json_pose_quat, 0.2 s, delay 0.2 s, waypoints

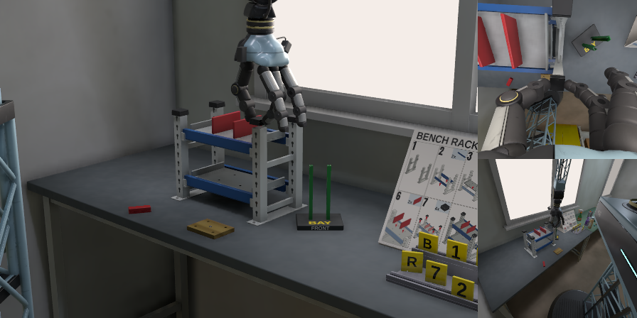R 390 -522 252, 1 2 -100, -56 -83 -2, 25, tips 0 -25 176, 30 95 176, 0 23 178, -30 95 176. Camera -1200 -755 604, 95 17 -27, 17 -99 -1
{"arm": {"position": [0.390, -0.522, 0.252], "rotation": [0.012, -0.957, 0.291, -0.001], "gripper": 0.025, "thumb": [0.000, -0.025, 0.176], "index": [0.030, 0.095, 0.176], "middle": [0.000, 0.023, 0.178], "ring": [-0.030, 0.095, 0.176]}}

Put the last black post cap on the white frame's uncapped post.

{"arm": {"position": [0.390, -0.522, 0.249], "rotation": [0.014, -0.956, 0.292, -0.002], "gripper": 0.010, "thumb": [0.000, -0.022, 0.175], "index": [0.030, 0.101, 0.173], "middle": [0.000, 0.018, 0.176], "ring": [-0.030, 0.101, 0.173]}}
